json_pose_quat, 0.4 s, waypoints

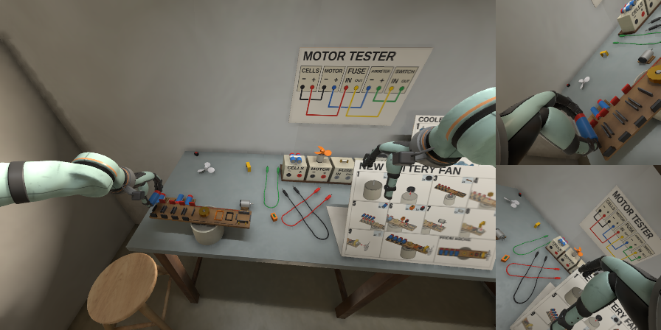R 450 -254 1117, 0 0 -100, 100 1 0, 81, tips 13 -10 103, 18 89 104, 3 90 105. L 472 323 981, 1 0 -100, -100 4 -1, 43, tips 13 -9 105, 17 -65 105, 4 -66 105. Base. Camera 138 8 1396, 77 7 -64, 8 -100 -1
{"right": {"position": [0.450, -0.254, 1.117], "rotation": [0.001, -0.705, -0.709, -0.001], "gripper": 0.081, "thumb": [0.013, -0.010, 0.103], "index": [0.018, 0.089, 0.104], "middle": [0.003, 0.090, 0.105]}, "left": {"position": [0.472, 0.323, 0.981], "rotation": [0.005, -0.692, 0.722, -0.003], "gripper": 0.043, "thumb": [0.013, -0.009, 0.105], "index": [0.017, -0.065, 0.105], "middle": [0.004, -0.066, 0.105]}, "base": [0.000, 0.000, 0.000]}

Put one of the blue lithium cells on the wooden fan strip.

{"right": {"position": [0.451, -0.254, 1.117]}, "left": {"position": [0.466, 0.320, 0.979], "rotation": [0.001, -0.692, 0.722, -0.001], "gripper": 0.028, "thumb": [0.014, -0.031, 0.101], "index": [0.017, -0.051, 0.102], "middle": [0.003, -0.057, 0.103]}}
